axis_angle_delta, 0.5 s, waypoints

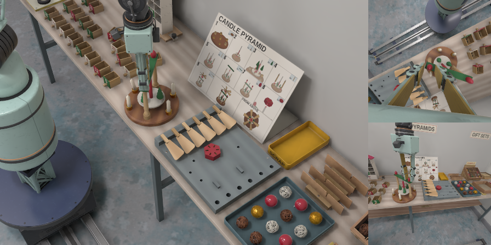R 226 -513 189, 0 0 -100, 82 57 0, 38. Base. Camera -647 -1267 1281, 54 37 -75, 56 -83 -1

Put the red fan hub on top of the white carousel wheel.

position: -0.6 -7.7 5.9; rotation: 0.02 0.03 -1.00 5.0; gripper: 5.8
base: 0.0 0.0 0.0
